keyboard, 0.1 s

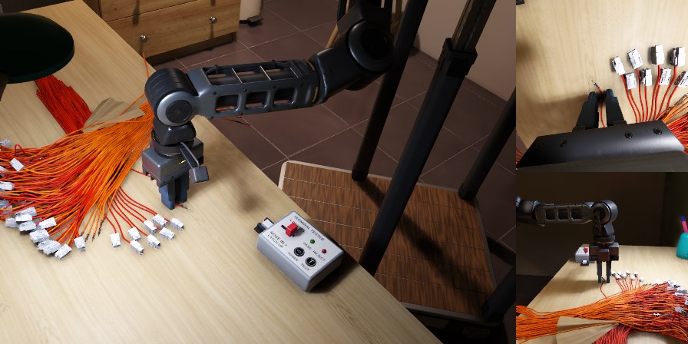R -84 685 630, 0 100 0, -71 0 -71, 18. Camera 697, 7 69 72, 99 -10 0

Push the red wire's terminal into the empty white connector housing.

> r1 s1
